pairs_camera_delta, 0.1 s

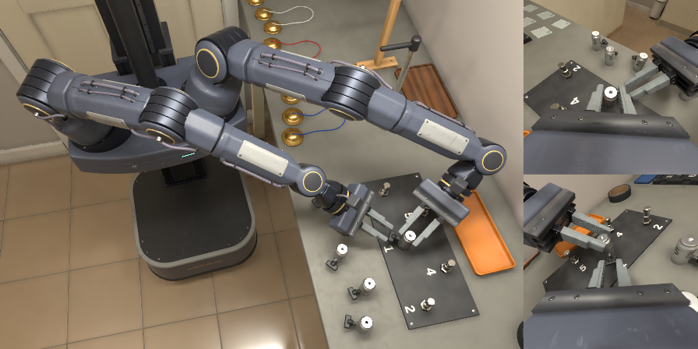R 276 128 984, 81 52 26, -48 85 -22, 20. L 327 133 955, -60 77 23, -68 -63 37, 27. Camera 976, -2 -49 -87

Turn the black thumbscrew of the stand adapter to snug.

R: position x=+1 y=+0 z=+0 rotation rx=-22.1 ry=-14.2 rz=-7.2 | L: position x=-1 y=+2 z=+3 rotation rx=+0.5 ry=+0.0 rz=-0.1 grip=-27
